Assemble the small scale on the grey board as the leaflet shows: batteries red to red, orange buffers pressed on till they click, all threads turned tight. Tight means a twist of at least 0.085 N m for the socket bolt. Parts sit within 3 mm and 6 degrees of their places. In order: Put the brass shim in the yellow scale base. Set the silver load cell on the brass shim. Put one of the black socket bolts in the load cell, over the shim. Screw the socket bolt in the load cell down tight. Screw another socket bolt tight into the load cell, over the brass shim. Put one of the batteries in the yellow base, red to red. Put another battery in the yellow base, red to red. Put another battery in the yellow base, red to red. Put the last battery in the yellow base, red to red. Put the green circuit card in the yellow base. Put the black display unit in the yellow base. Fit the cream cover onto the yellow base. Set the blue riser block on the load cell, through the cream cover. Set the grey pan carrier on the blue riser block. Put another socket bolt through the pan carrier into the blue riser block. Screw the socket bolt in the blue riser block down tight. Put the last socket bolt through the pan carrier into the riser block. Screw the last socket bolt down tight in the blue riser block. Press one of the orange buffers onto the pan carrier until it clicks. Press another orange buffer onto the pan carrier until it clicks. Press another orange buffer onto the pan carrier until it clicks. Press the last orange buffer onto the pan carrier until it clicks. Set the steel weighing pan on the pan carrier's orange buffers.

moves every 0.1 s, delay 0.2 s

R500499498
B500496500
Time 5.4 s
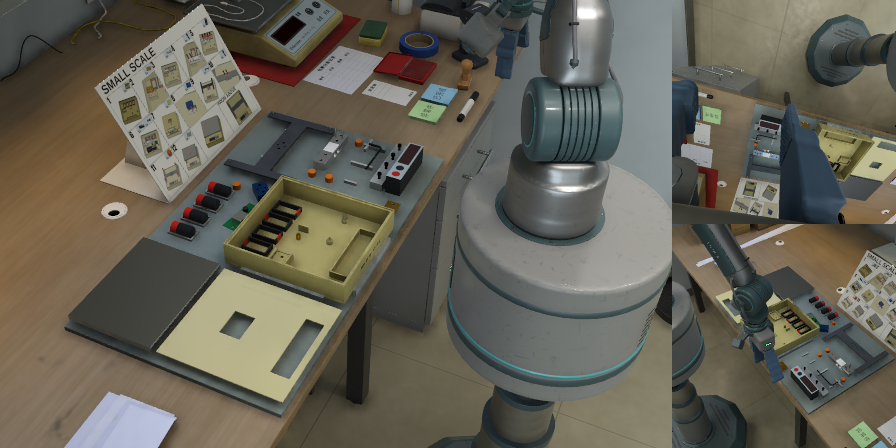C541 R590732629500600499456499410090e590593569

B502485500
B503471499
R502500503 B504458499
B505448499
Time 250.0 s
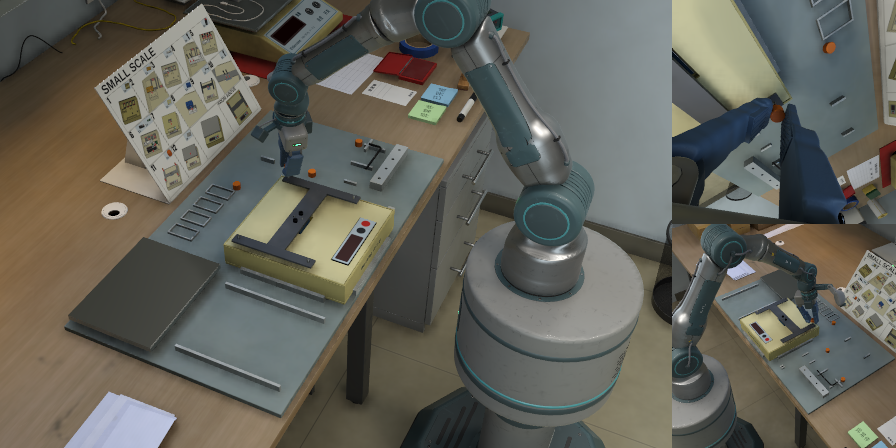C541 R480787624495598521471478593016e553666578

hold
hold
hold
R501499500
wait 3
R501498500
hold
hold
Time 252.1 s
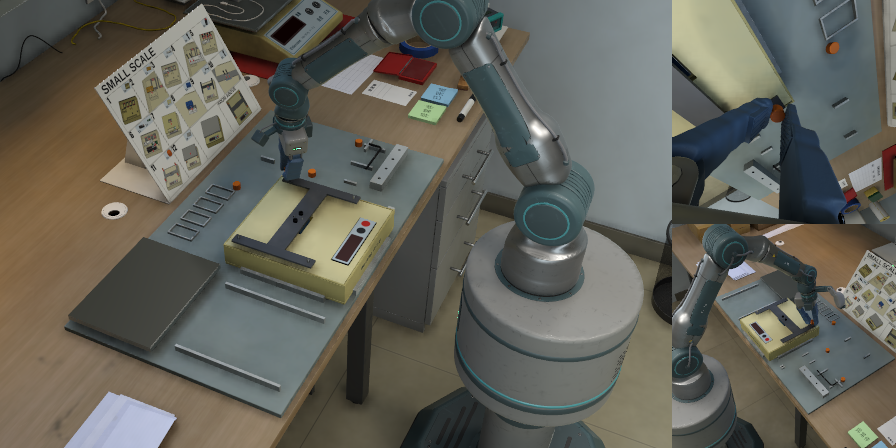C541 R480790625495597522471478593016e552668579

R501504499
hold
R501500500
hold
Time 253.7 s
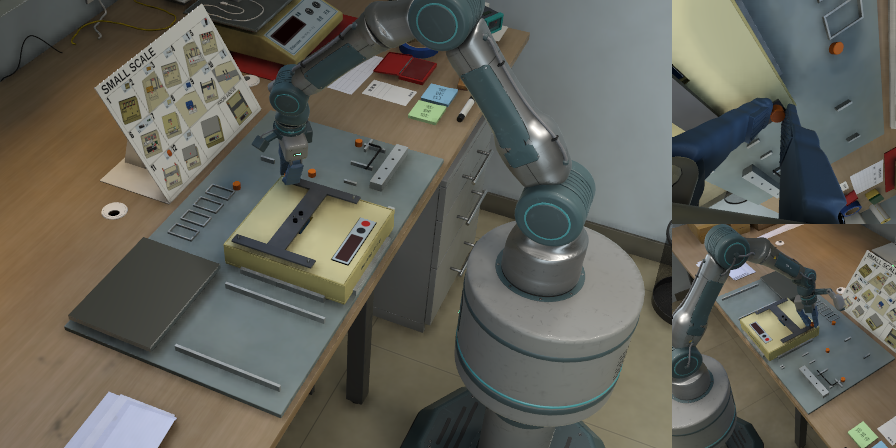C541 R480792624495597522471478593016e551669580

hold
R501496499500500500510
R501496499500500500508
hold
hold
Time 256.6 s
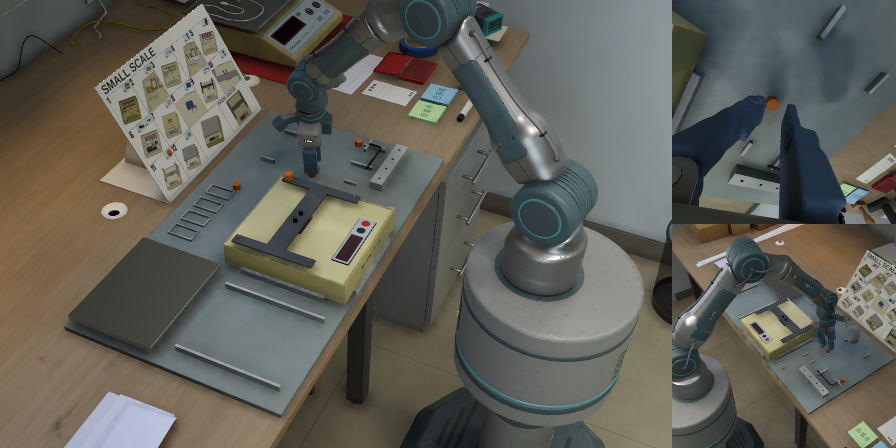C541 R493803650503598520509480597024e549676595

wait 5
R501505498
R501512498
R500515499
R500512499
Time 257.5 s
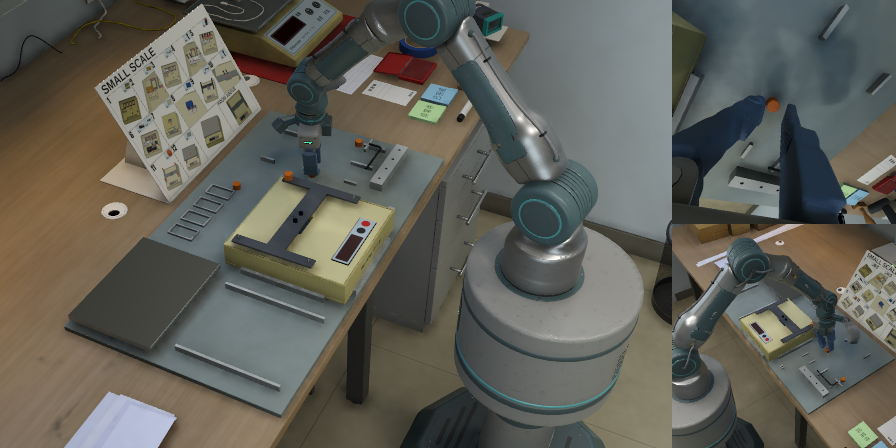C541 R493806650503598520509480598024e548677596

R500507498
R501503498
hold
hold
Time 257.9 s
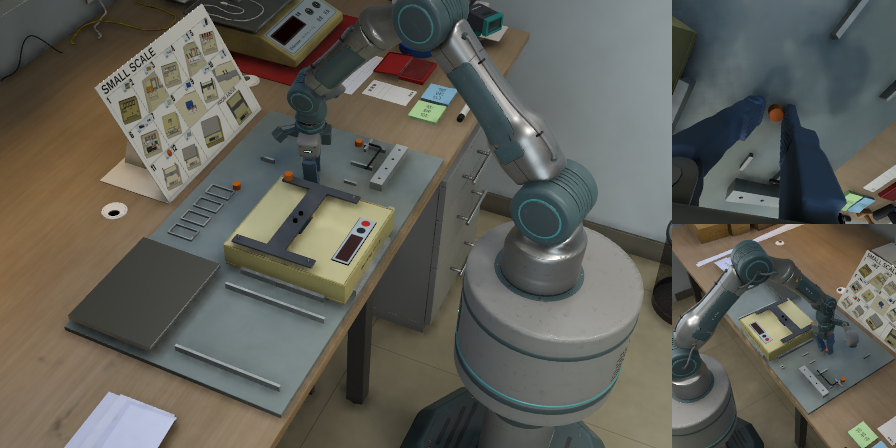C541 R493810650503598520509480597024e547679597

R500499499500500500476
hold
hold
hold
hold
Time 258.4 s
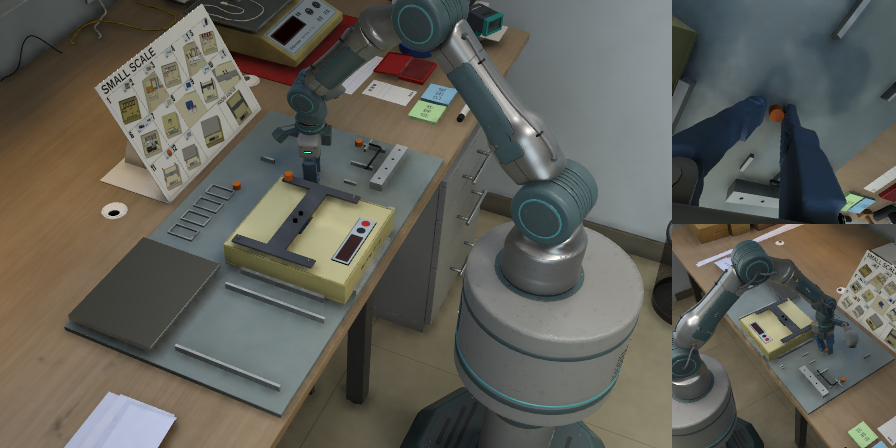C541 R493810650503598520509480598017e546679597

hold
hold
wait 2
R502483497500499500500
R505469492500498500500
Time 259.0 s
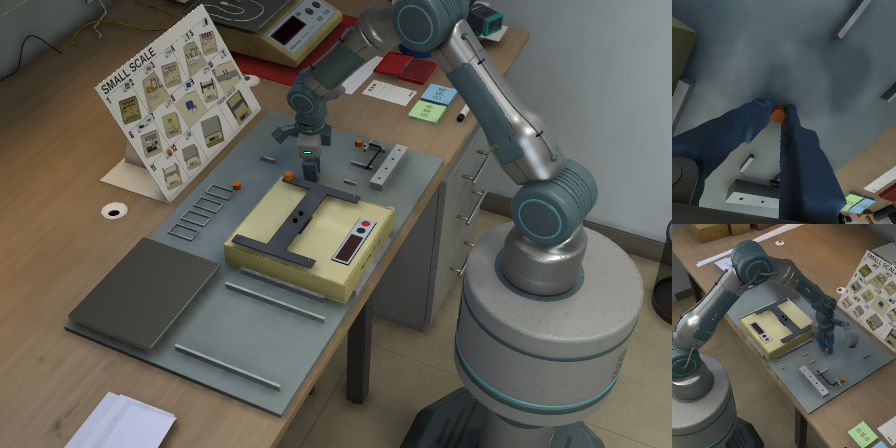C541 R493810650503598520509480598016e546679597

R513464477500495500500
R519469464500492500500
R523472456500489500500
R524476453500489499500
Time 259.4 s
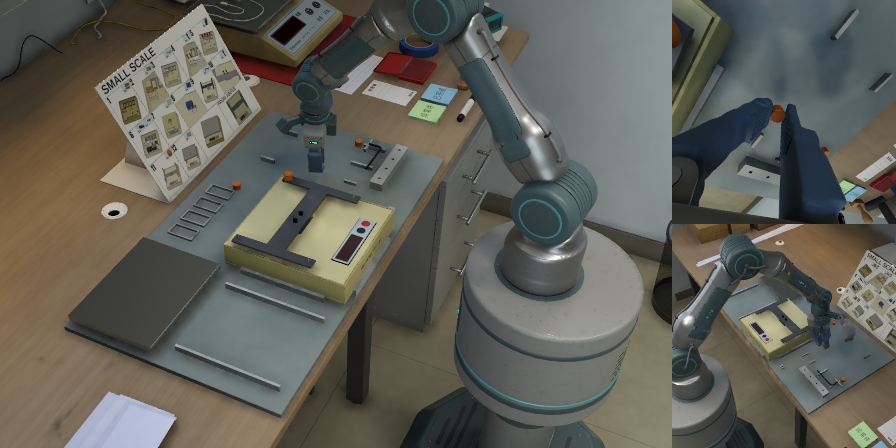C541 R497797641501598521502479598016e555669588

R525478452500489499500
R525478452499489499500
R526478452499488499500
R524483455499489499500
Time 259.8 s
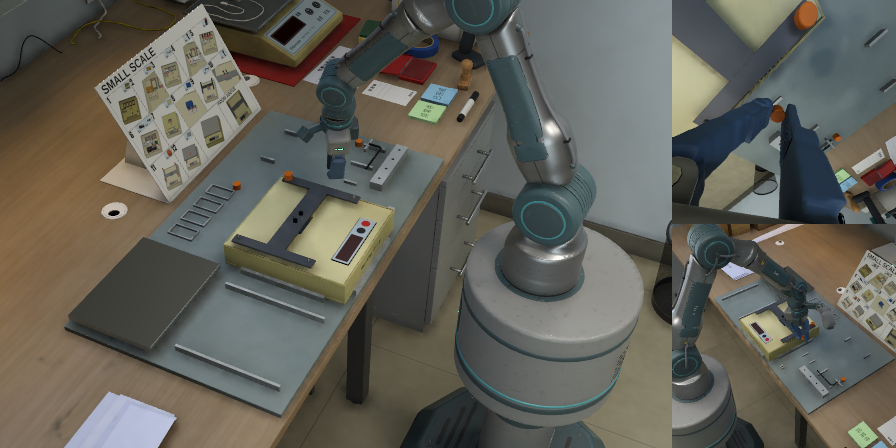C541 R508787621498598522485478597016e570657574

R517498468499493499500
R509512483499497499500
R502513494
R501505498499499500500
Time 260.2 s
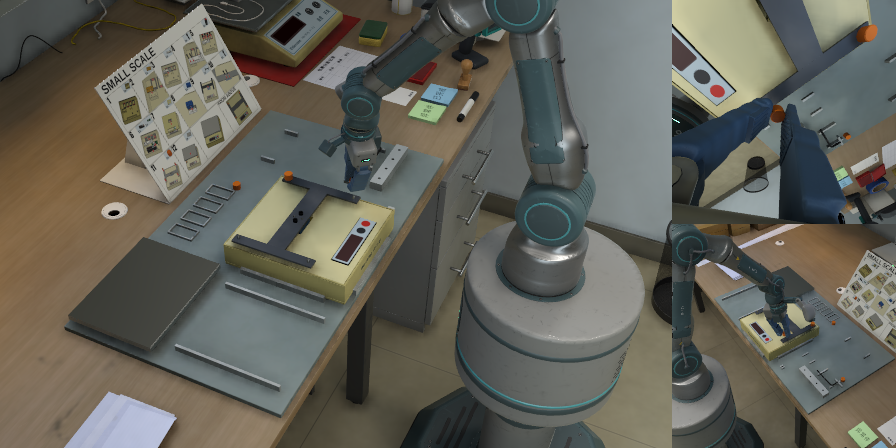C541 R515786608496598521475479594016e578654567

hold
hold
hold
hold
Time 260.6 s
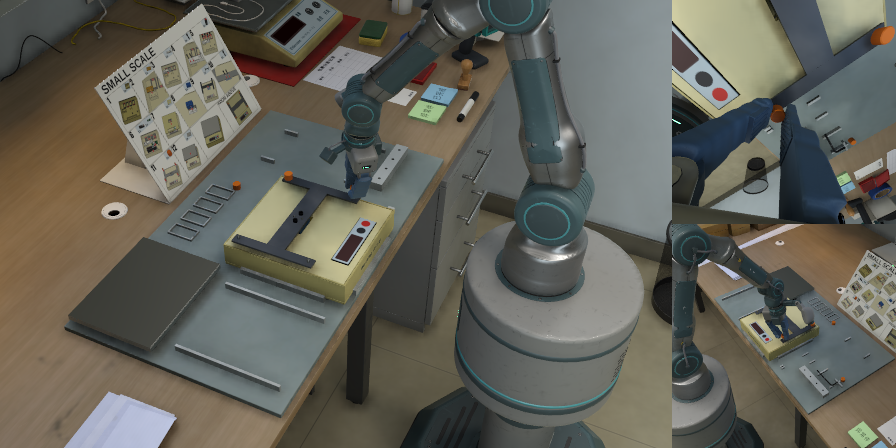C541 R515787607496598520474480594016e577654567

R501499500
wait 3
R501503500501500500500
R501508500501500501500
R501509500501500501500
R501506500
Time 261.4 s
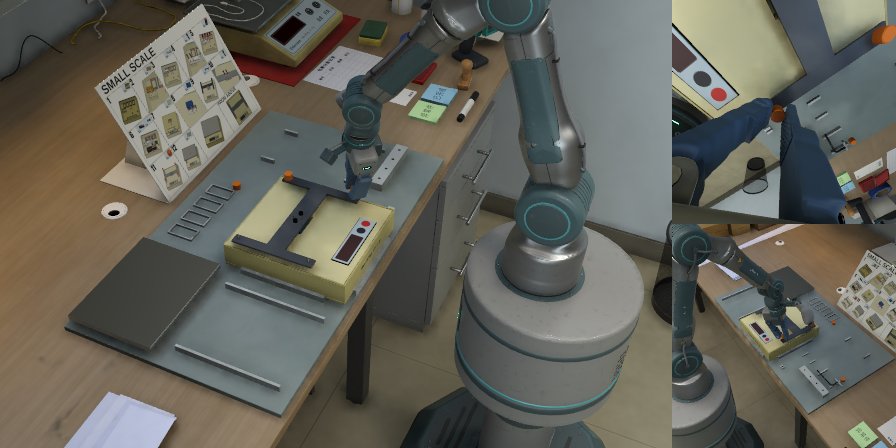C541 R515789608496598521474479594016e576654568

R501504500
R501504499
hold
hold
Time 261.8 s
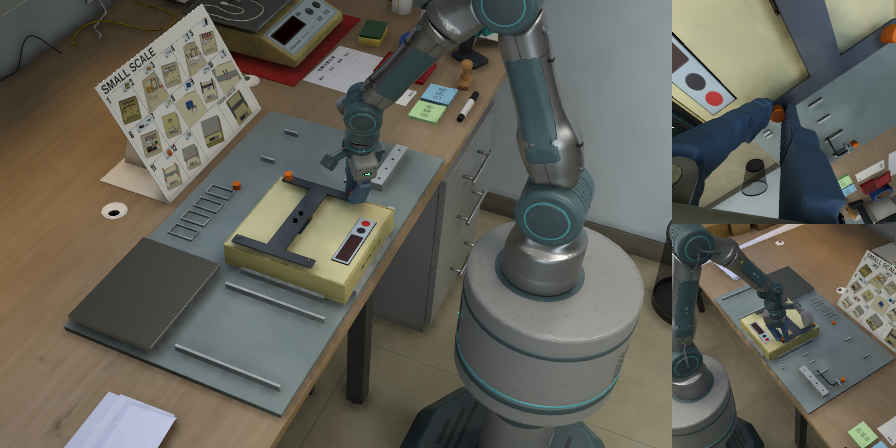C541 R515792608495598521474478594016e574655569

hold
R501503500
R501506500
R501508500
R501508499
R501509499
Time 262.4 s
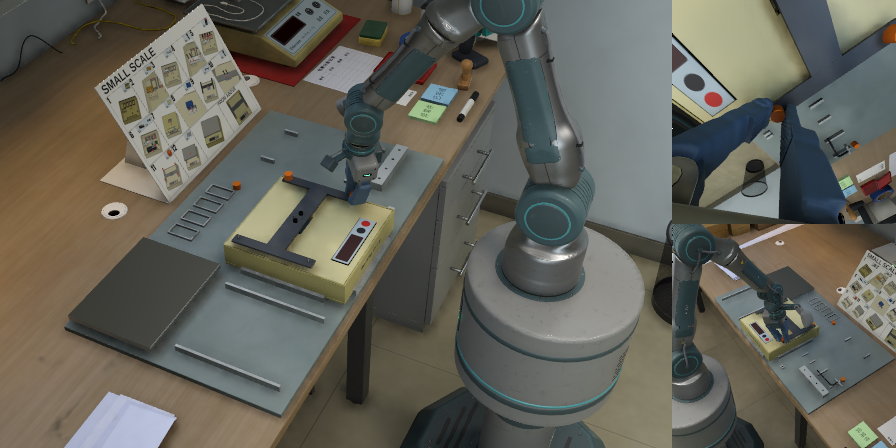C541 R515792608495598521474478594016e574655569

hold
hold
R501502500
R501497500
R501496499
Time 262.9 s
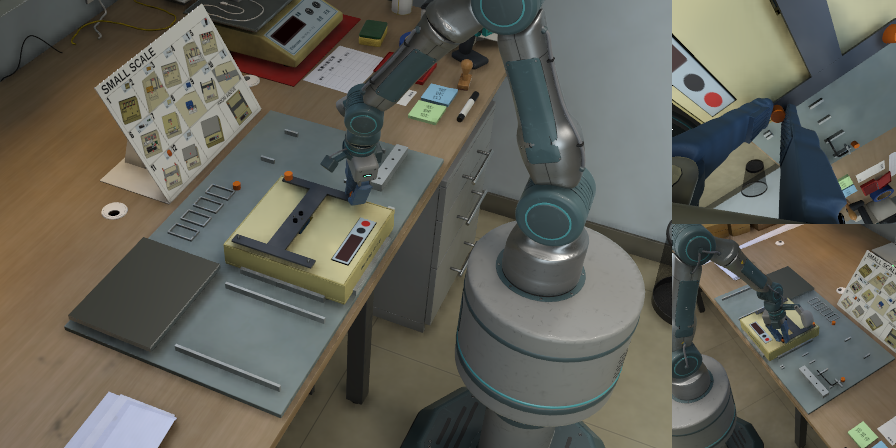C541 R515792608495598521474478594016e573655569

hold
R501496499
hold
R501496499500500500510
R501496499500500500508
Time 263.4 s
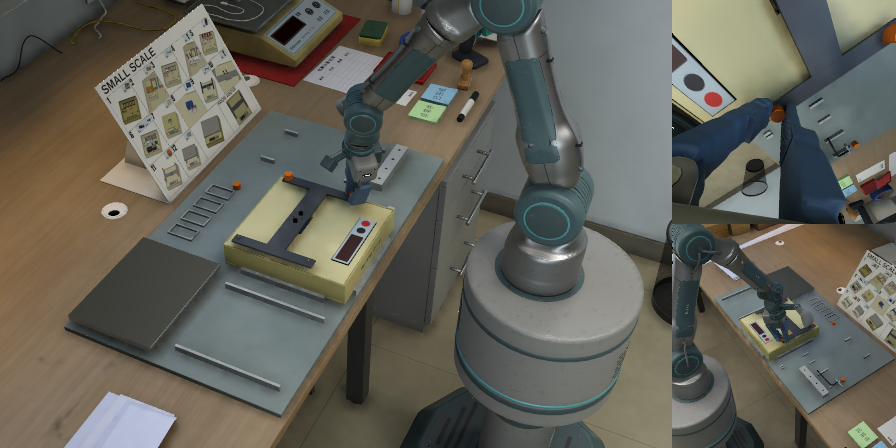C541 R515792608495598521474478594016e574655569

hold
hold
R501499499
hold
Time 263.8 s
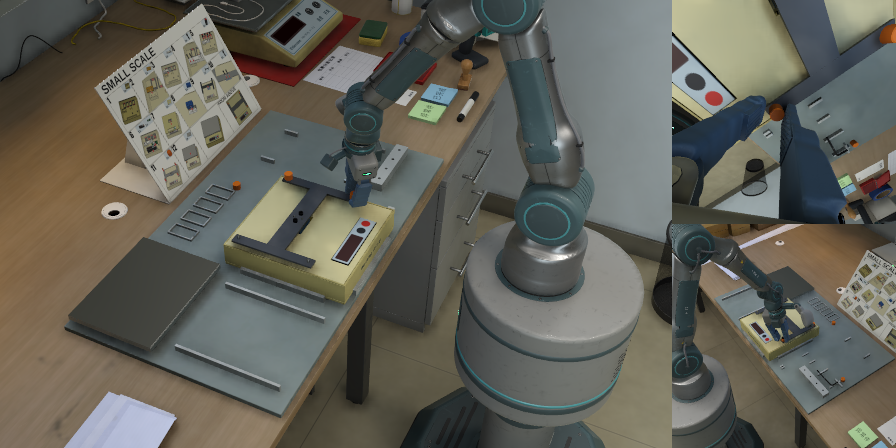C541 R515791608495598522474478594024e574655568

hold
R498485501
R493472504500498500500
R478474510500493500500
R461485518500488500500
R450495522500486500500
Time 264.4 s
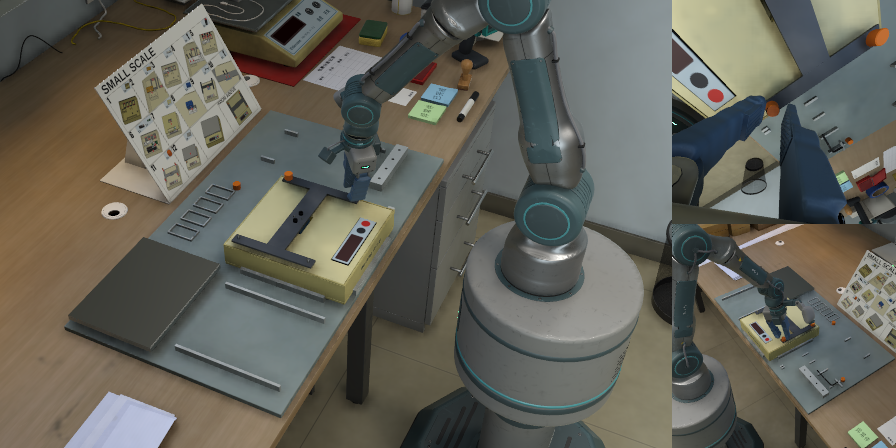C541 R513784609495598521472478593024e577654567

R449499523500485500500
R450500522500485500500
R450501522500485501500
R449501522500485501500
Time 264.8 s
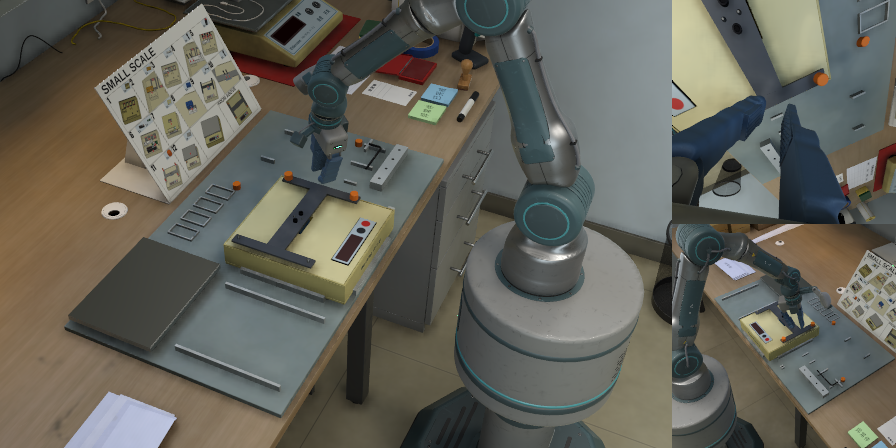C541 R492782618492598519453479586024e563660575

R449500522500485501500
R449500522500485501500
R450502522500485502500
R453509521500486502500
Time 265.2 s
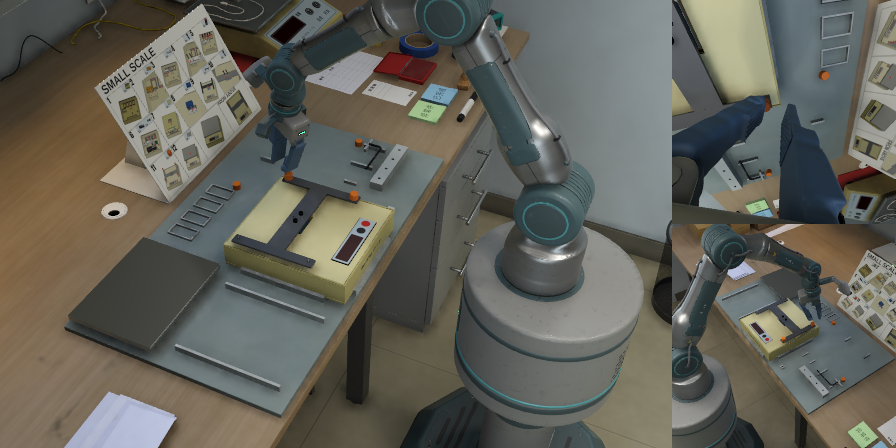C541 R470783627488598516435480573024e549671582

R458518519500488501500
R470530514501491501500
R481537508501494502500
R492535503
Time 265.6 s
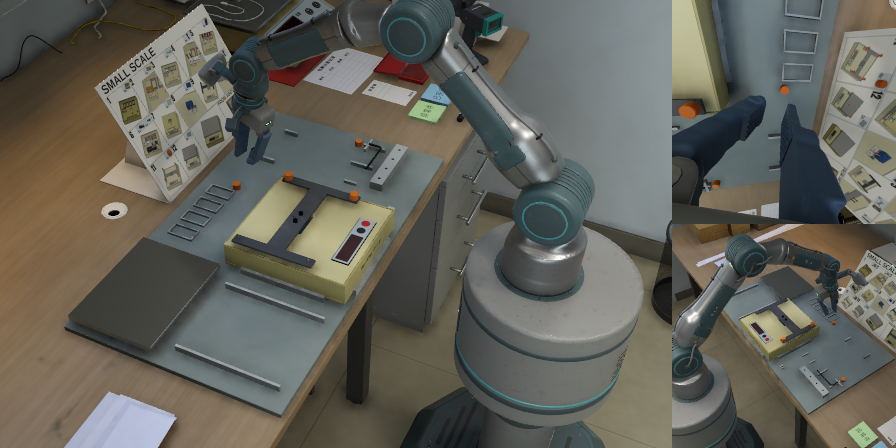C541 R452787635486598513423481561024e539681588

R498527500
R501515499
hold
R501499500500500500500
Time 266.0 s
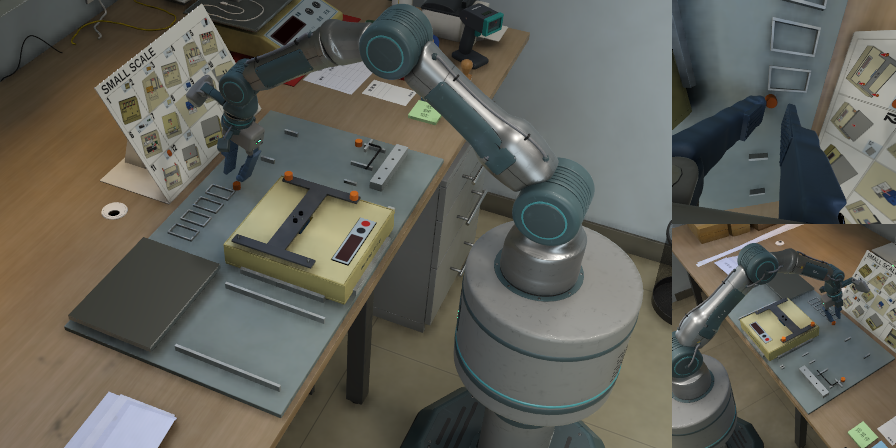C541 R447803637484598512420480557024e532691592

hold
hold
R501498499
hold
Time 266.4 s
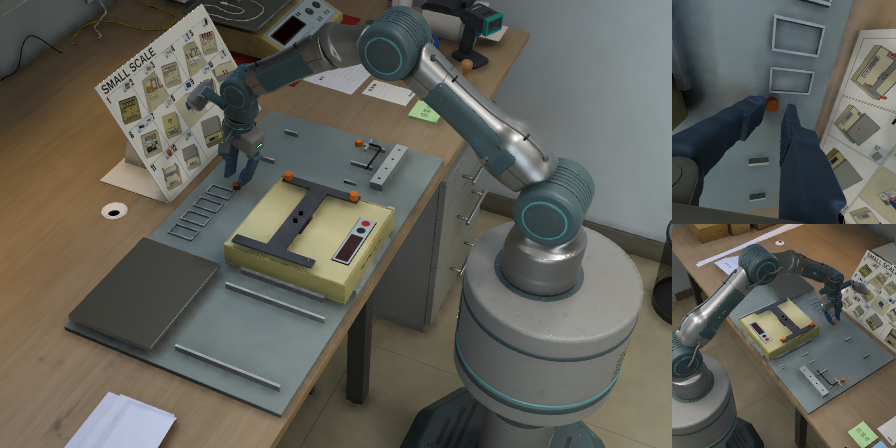C541 R447804638484598512420480557024e532691592

hold
hold
R501506500
R501512500
R501514500
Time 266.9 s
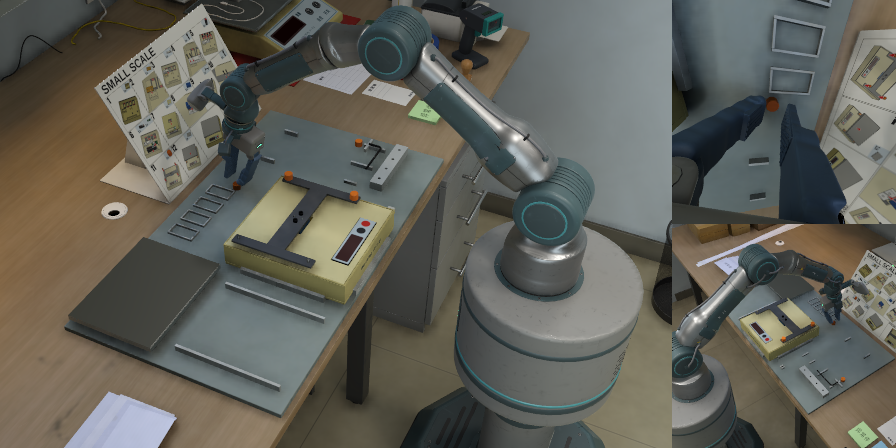C541 R447804637484598512420480557024e531692592

R501512499
R502508499
R502503499
R502500499
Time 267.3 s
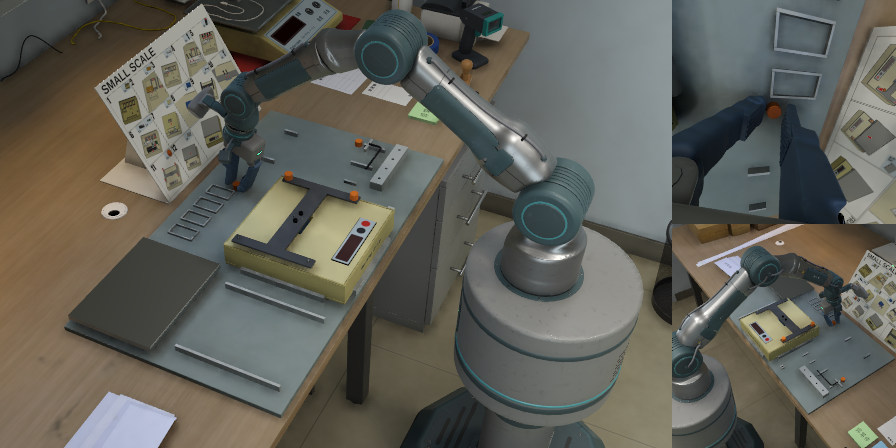C541 R447810637484598512420480557024e530694593

hold
hold
R501499499500500500476
hold
hold
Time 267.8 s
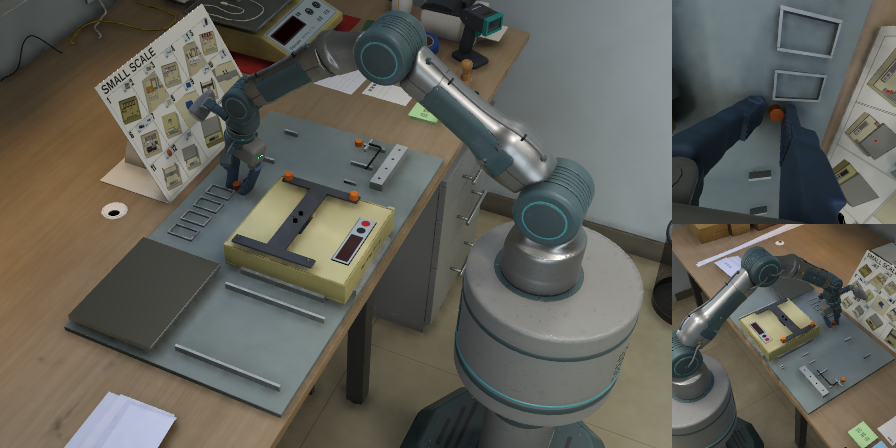C541 R448810637484598512420480557024e530694593

hold
hold
hold
hold
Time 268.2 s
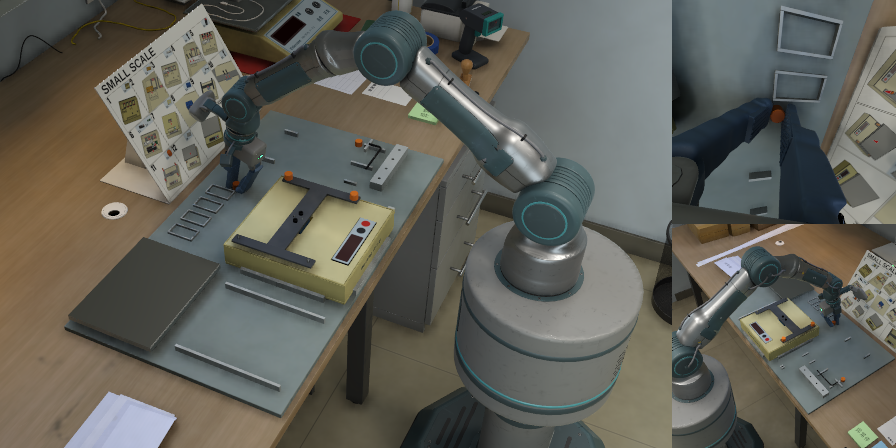C541 R448810637484598512420480557016e530694593

hold
R501498500
hold
R501498500
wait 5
R501486498
R502473493500499500500
R503467479500497500500
R505472465500494500500
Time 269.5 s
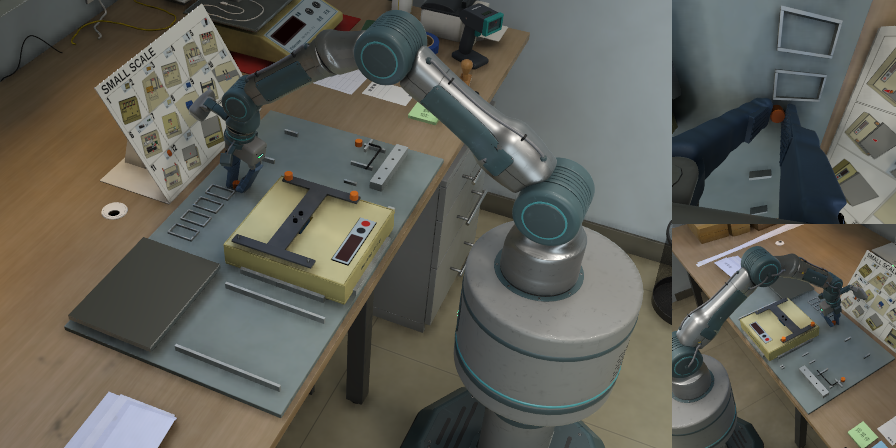C541 R448807637484598512420480556016e532691592

R506477455500493500500
R506481451500492500500
R506484450500492500500
R506484450500492500500
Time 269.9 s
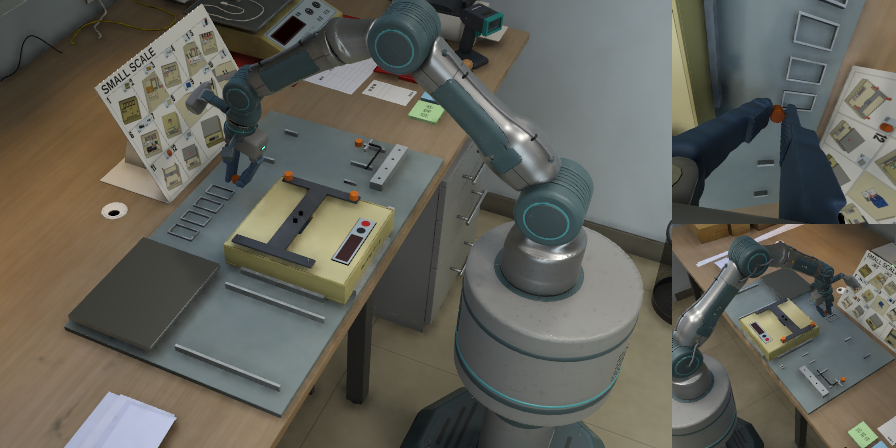C541 R450796622482598511416479549016e537680582

R506484450499493500500
R506483451499493500500
R506483451500492500500
R506484451500492500500
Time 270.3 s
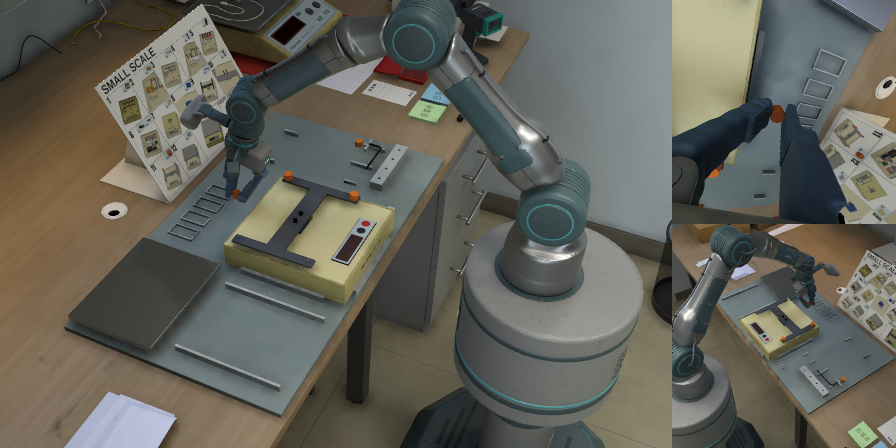C541 R452789600481598510411478539016e542672571

R506487452499492500500
R506491456499493500500
R504502471499495500500
R503513487
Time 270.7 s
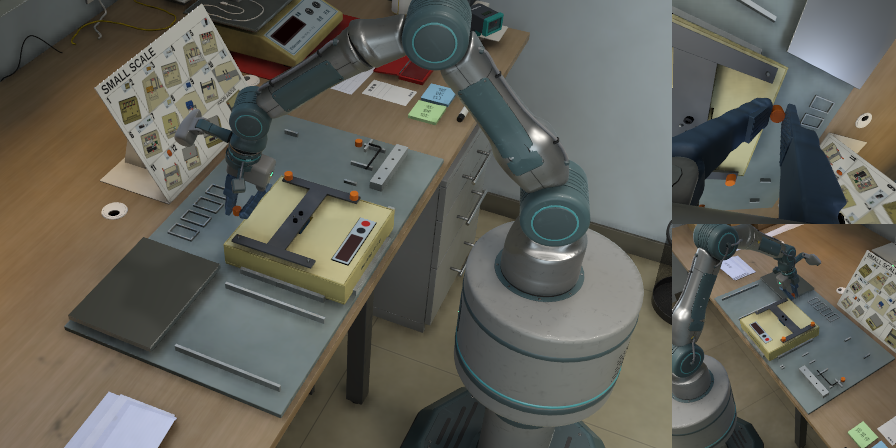C541 R454784582480598508407478530016e546668564

R501512497
hold
R502498500500500501500
hold
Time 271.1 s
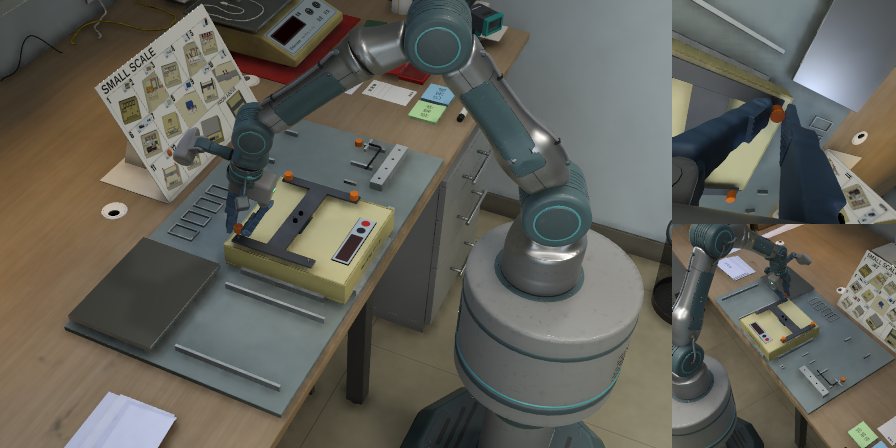C541 R455788574479598507406478526016e546668561

hold
R501499501
hold
R501499501
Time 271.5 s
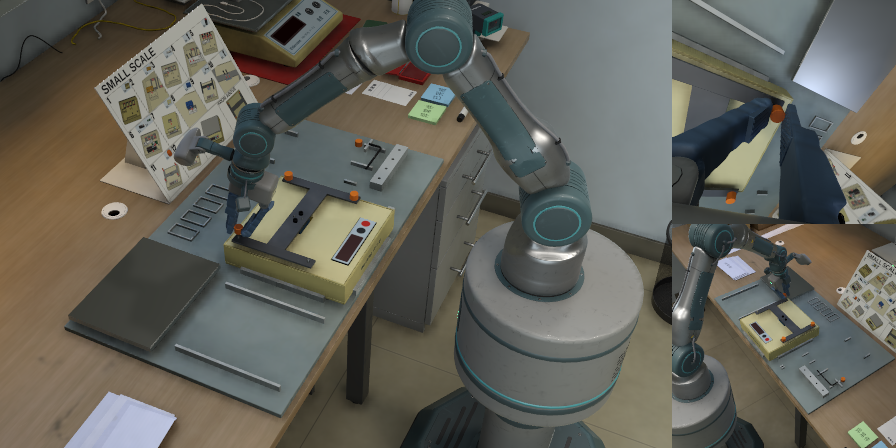C541 R455787574479597507406478526016e546668561

R501499502
hold
hold
hold
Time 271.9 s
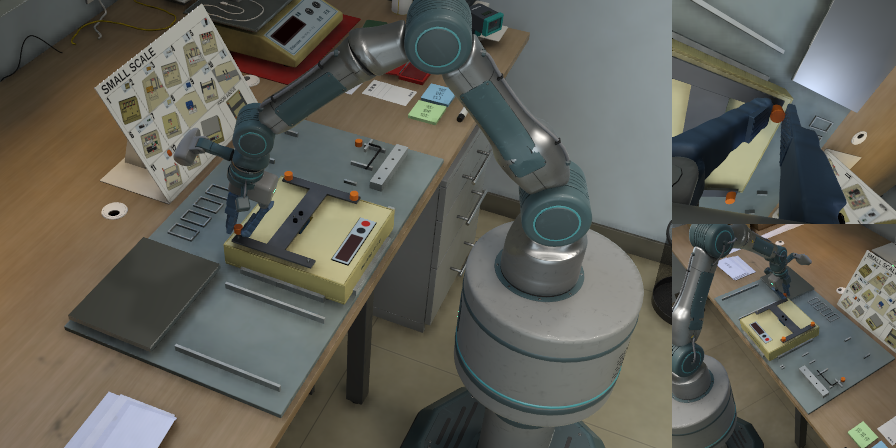C541 R455787574479598507406478526016e546668561

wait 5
R502498500
hold
hold
R501499500
hold
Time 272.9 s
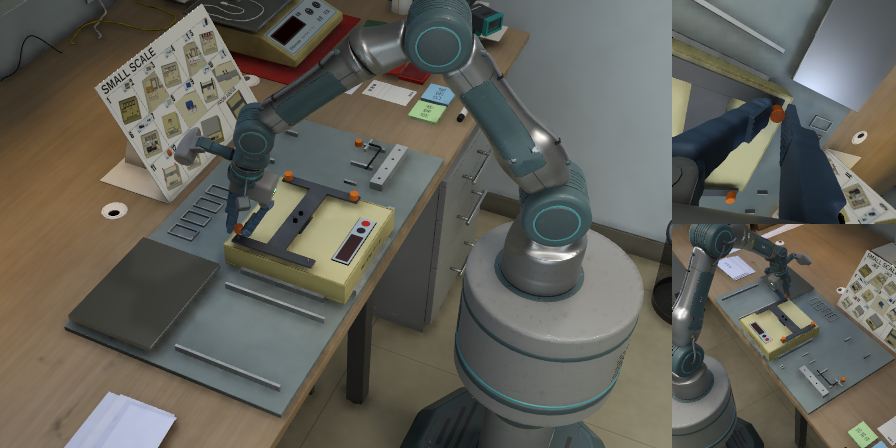C541 R455787574479598507406478526016e546668561

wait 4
R501503500
R500508501
R500508501
R501505501
R502504500
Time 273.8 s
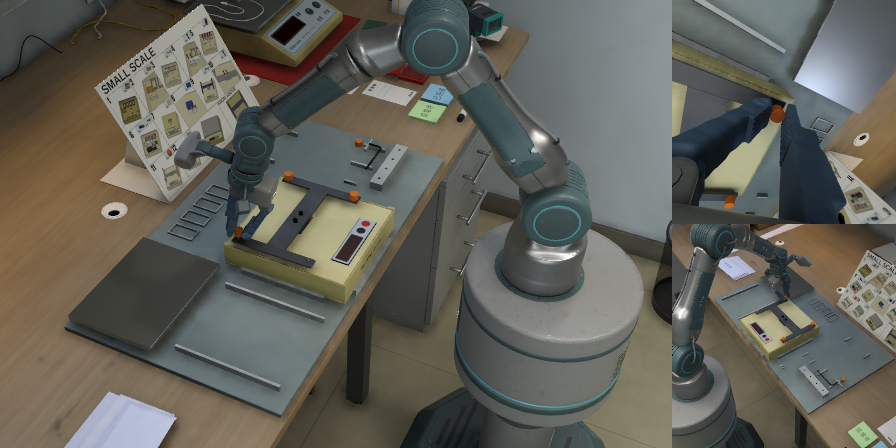C541 R454790574479598507406478526016e545669561

R501504500
hold
hold
R502502500
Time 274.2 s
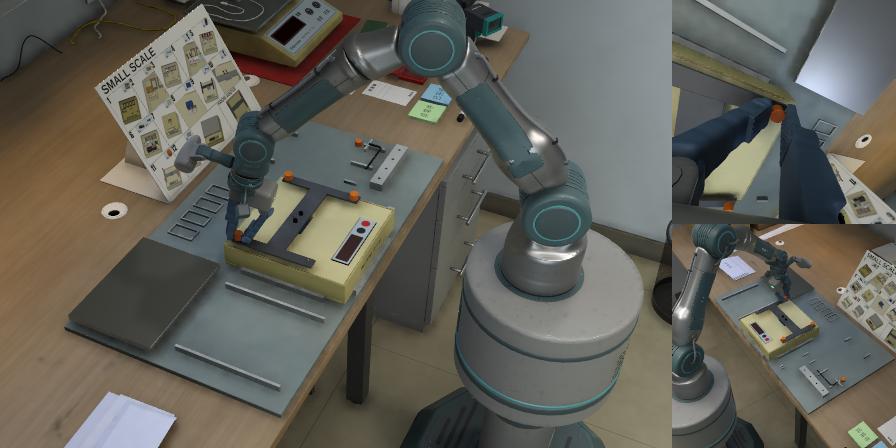C541 R455792574479598507406478526016e544670562

R502505500
R502507500
R502508500
R502509500
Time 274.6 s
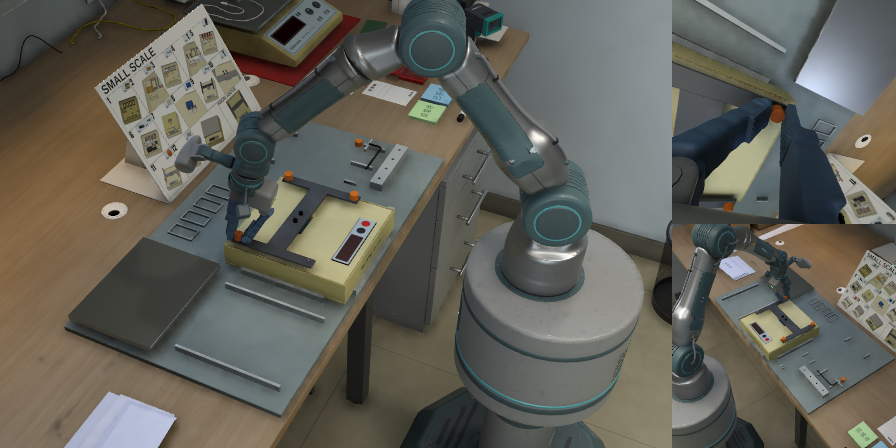C541 R455792574478597507406477526016e544670562

R502508500
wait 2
R502502500
R502497500
R502496500
hold
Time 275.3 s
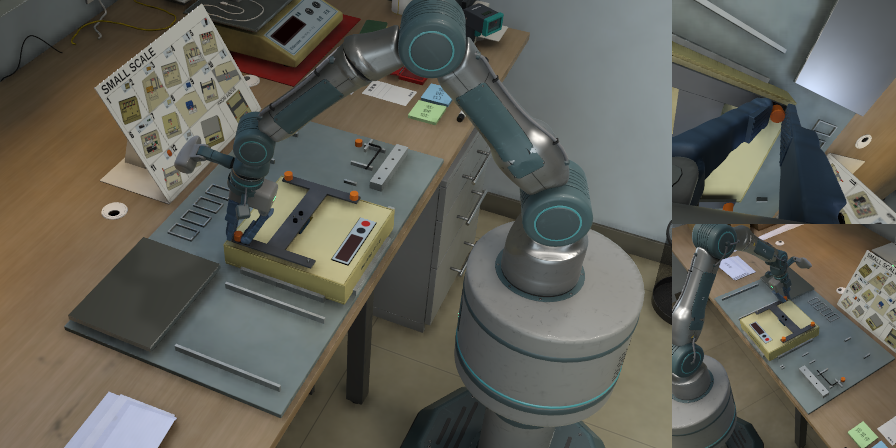C541 R454792574479597507406478526016e544670562

R502495500
hold
R502495500500500500510
R502495500500500500508
R502496500
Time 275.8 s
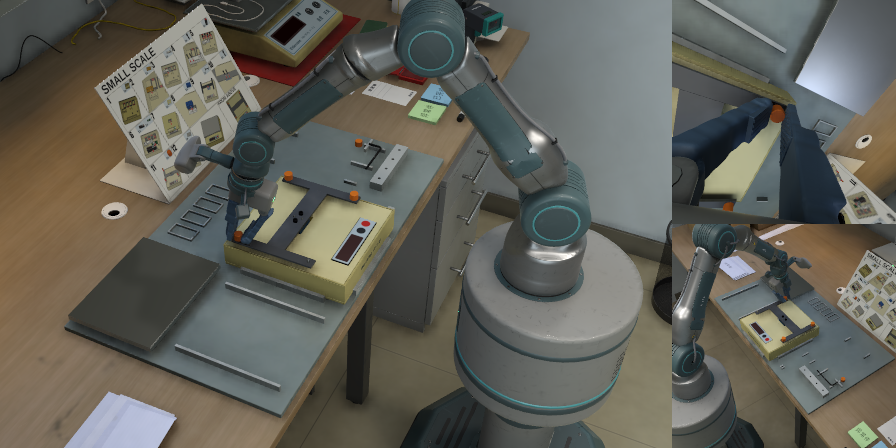C541 R454792574479597507406478526017e544670562

hold
hold
hold
R502485502500499500500
R505473507500498500500
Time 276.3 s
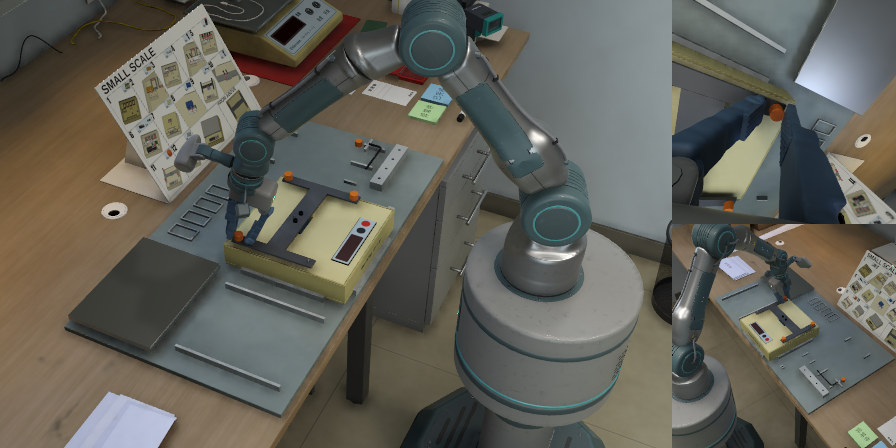C541 R454791574479597507406478526025e544670561

R513473521500492500500
R522485534500486500500
R527494543500483500500
R529499544500483500500
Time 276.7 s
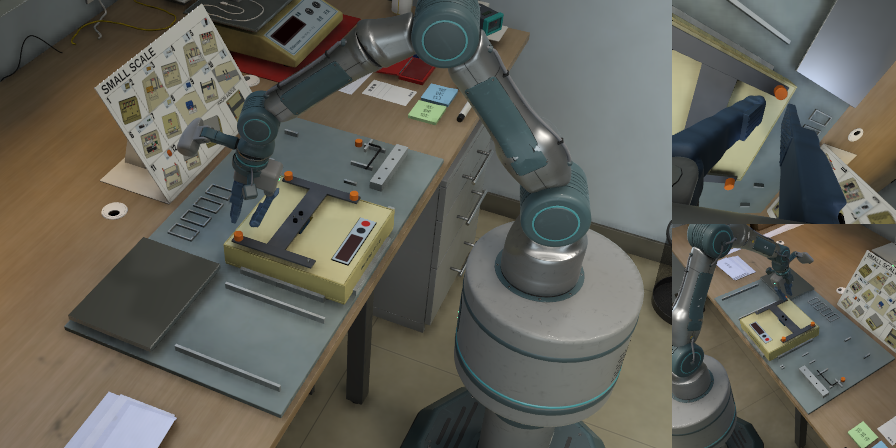C541 R459783582478597504404478515025e551665565

R529501545500483500500
R530502545500482500500
R530502544501482499500
R529502544501482499500
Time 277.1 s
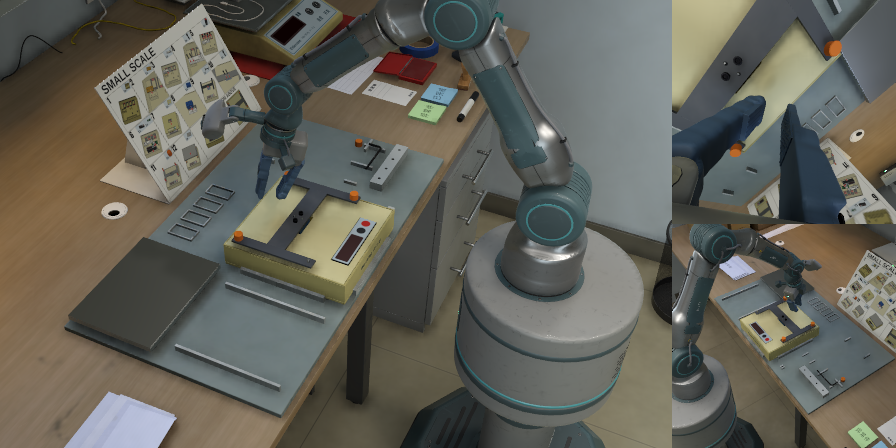C541 R471783601477597498403477490025e557663574

R529501544501482499500
R530501545500482500500
R530501544500482500500
R529502544501482499500
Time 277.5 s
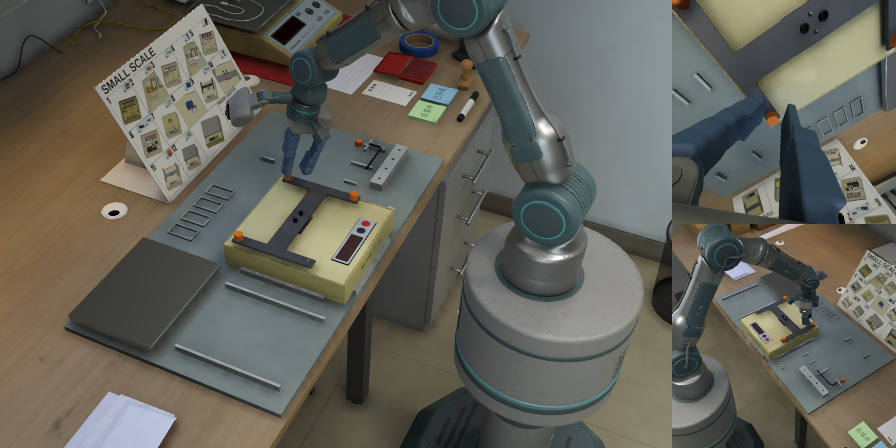C541 R484784620479597492409478464025e561664584

R529503544501482499500
R529502544501482499500
R530502544501482499500
R530502544501482499500
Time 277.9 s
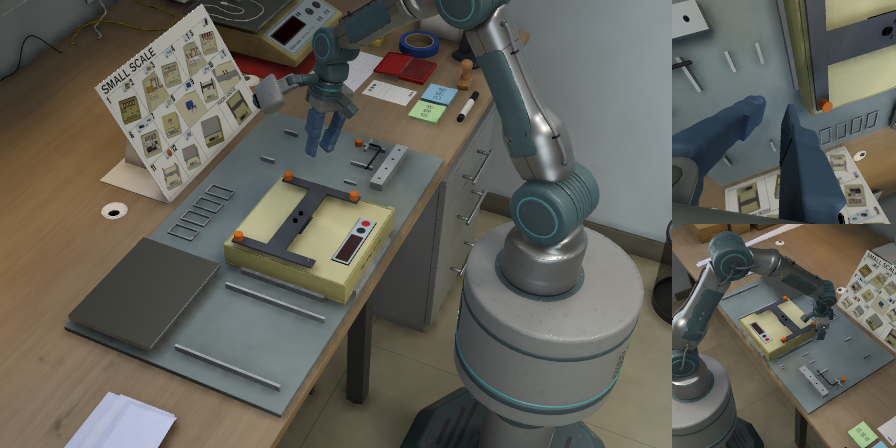C541 R496786640482597487422478441025e564667594

R530502544501483499500
R529502543501483499500
R528505542500483499500
R527510540500483499500
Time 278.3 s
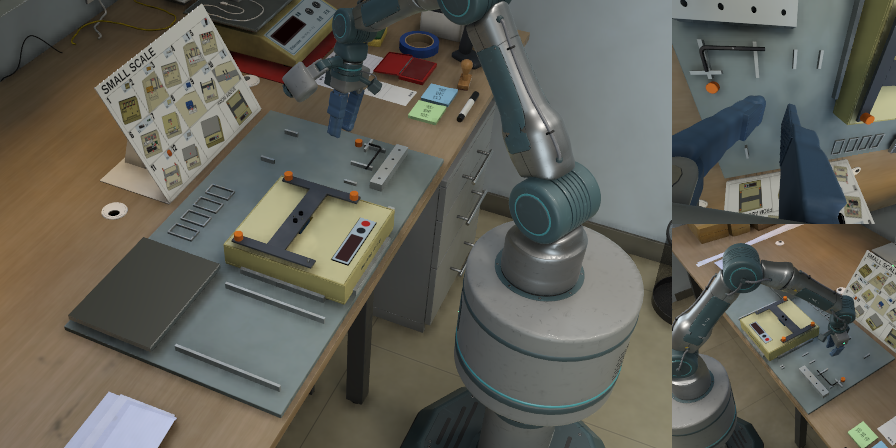C541 R508787659486598483440478423025e566672606

R522522532501487499500
R515531521501491499500
R508531510
R503525503501498500500
